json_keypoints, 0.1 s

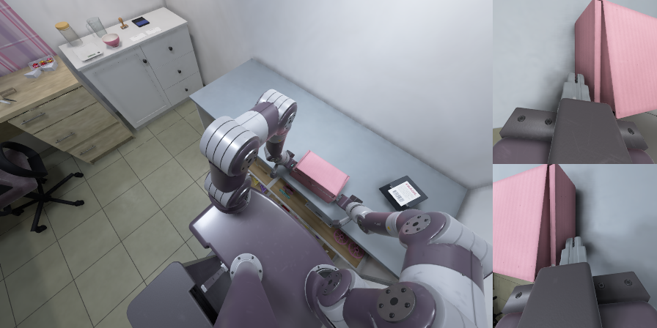R 431 -119 35, 46 37 -80, 22 -93 -30, 2. L 418 138 34, 51 -32 -80, -13 -95 29, 3. Base. Camera -13 44 790, 32 32 -89, 70 -71 0
{"right": {"points": [375.1, -163.8, 131.5, 428.4, -109.0, 38.4, 433.2, -129.1, 31.8]}, "left": {"points": [357.5, 175.5, 130.3, 416.9, 126.8, 37.5, 419.7, 148.2, 30.8]}, "base": [0.0, 0.0, 0.000]}

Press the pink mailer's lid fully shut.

{"right": {"points": [375.0, -162.0, 130.8, 427.5, -103.7, 39.0, 433.7, -128.5, 30.7]}, "left": {"points": [357.9, 174.1, 129.8, 416.9, 122.0, 38.2, 420.5, 147.8, 29.9]}, "base": [0.1, 0.0, 0.000]}
